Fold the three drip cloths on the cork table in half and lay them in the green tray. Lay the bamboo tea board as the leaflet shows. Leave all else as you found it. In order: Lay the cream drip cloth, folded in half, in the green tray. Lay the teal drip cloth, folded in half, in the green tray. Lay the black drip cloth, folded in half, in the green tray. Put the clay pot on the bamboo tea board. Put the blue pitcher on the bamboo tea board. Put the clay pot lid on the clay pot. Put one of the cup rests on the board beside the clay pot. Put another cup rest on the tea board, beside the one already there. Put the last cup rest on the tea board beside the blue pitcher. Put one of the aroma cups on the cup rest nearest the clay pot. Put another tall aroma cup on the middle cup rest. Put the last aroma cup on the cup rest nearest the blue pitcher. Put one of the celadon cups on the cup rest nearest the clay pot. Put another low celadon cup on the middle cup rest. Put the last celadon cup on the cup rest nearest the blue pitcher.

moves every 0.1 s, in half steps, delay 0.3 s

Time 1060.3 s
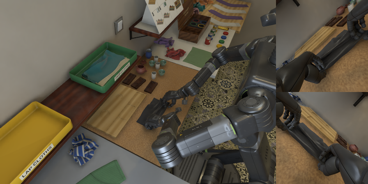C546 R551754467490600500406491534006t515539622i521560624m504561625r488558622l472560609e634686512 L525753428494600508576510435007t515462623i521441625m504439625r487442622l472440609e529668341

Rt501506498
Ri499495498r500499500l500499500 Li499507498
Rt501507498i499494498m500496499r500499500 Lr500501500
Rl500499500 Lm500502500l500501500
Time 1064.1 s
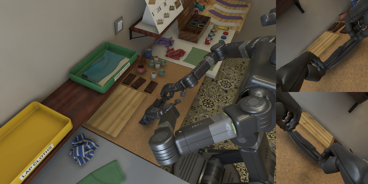C546 R546739469491600500406491533000t515544622i521557625m503554625r488550622l472553609e630680516 L522739430495600508575509435000t516457623i521444625m504445624r487449622l472447609e526660340

R494470505e488482509 L495470504
R495470504 L495470504e493478502
R495470504 L495470504
R496470502 L496470505
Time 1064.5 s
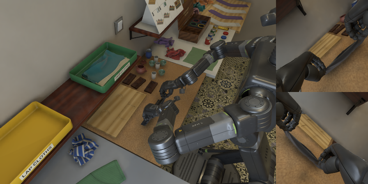C546 R544734470491600500406491533000t515544622i521557625m503554625r488550622l472553609e629678517 L521734431495600508575509435000t516457623i521444625m504445624r487449622l472447609e525657340

R495470504 L498472503
R495470504 L498470503
R496470502 L496468502
R496470502 L498468503
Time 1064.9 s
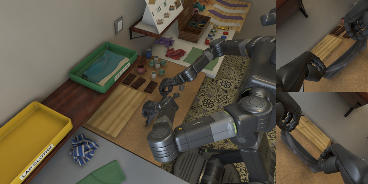C546 R543728471491600500406491533000t515544622i521557625m503554625r488550622l472553609e628675518 L520728432495600508575509435000t516457623i521444625m504445624r487449622l472447609e524653340

R496470502 L499470502
R496470502 L499470502
R497470500 L499470502
R497470500 L498470503e495476504
